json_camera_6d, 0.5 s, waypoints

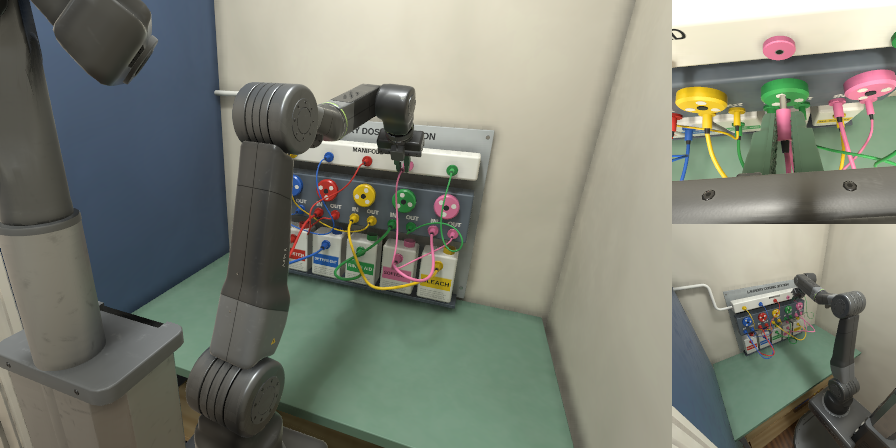R 183 -157 1028, 21 51 84, 93 15 -33, 11. Base. Camera 663, 4 -94 -35
{"arm": {"position": [0.183, -0.157, 1.028], "rotation": [0.295, -0.848, 0.440, 0.933, 0.155, -0.326], "gripper": 0.011}, "base": [0.000, 0.000, 0.000]}

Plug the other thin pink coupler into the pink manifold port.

{"arm": {"position": [0.189, -0.159, 1.047], "rotation": [0.287, -0.850, 0.442, 0.936, 0.152, -0.317], "gripper": 0.000}, "base": [0.000, 0.000, 0.000]}
